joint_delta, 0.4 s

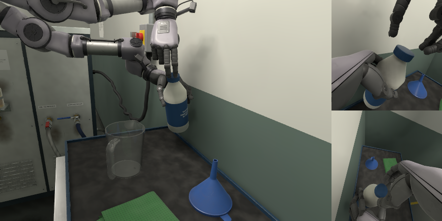R joints 67 -18 35 -25 -111 132, 672 -140 1284, 25 22 -94, -47 -83 -32, 58, tips 15 10 125, 24 83 125, 5 83 125, -11 40 66, -27 37 60. L joints 50 -20 37 38 -44 -11, 702 -117 1172, -3 -71 -71, -95 24 -20, 74, tips 15 -4 125, 25 -96 127, 5 -89 125, -15 -93 122, -37 -92 108. Torso joints 722. Camera 373 -718 1371, 41 85 -33, 91 -42 4

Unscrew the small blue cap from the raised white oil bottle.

R493500502498511506499t500501500i500499500m500499500r500500500l500500501 L500500501498499501485t507449488i499518502m499512499r500500500l500500500
